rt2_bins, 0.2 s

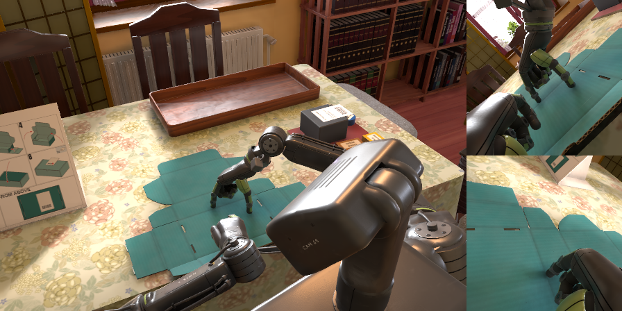R 548 -130 768, -18 18 -97, 75 66 -1, 60, tips 15 -4 124, 14 98 125, 6 44 74, -10 41 66, -21 39 60. L 414 -52 782, 35 -10 -93, -86 36 -36, 31, tips 17 -15 108, 16 -77 107, 6 -44 74, -10 -40 66, -21 -39 59. Base. Camera -176 300 1544, 69 -43 -58, -55 -83 -5

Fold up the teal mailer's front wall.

0 128 128 128 128 128 128 105 128 128 128 128 127 128 128 128 128 128 128 128 128 128 128 139 125 139 129 131 127 179 127 127 127 128 128 128 128 128 128 128 128 128 128 128 128 128 128 128
